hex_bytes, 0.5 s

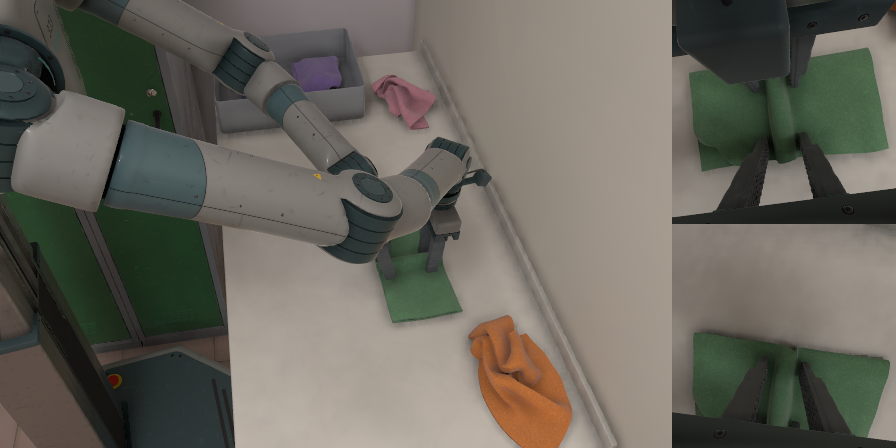R 174 1010 846, -3 100 -1, 20 0 -98, 41. L 88 1008 828, 27 96 5, 20 0 -98, 41. Base. Camera 1029, -1 73 68, 100 1 0

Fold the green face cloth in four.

7F37FD7F4800800800C1F805801802800800800C44800800800
